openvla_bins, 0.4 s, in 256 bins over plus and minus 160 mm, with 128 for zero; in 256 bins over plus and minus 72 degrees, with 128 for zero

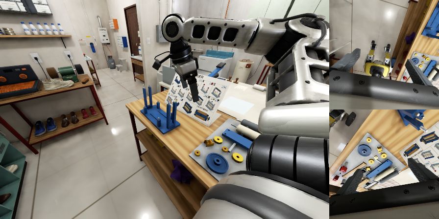R 97 -72 426, 34 75 57, -16 -56 82, 110. L -245 -132 128, 0 82 57, 77 -36 53, 110. Base. Head -40 34. Camera 495, 0 -83 -56

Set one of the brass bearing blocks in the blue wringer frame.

128 128 128 128 128 128 255 128 128 128 128 128 128 255 92 128 128 128 128
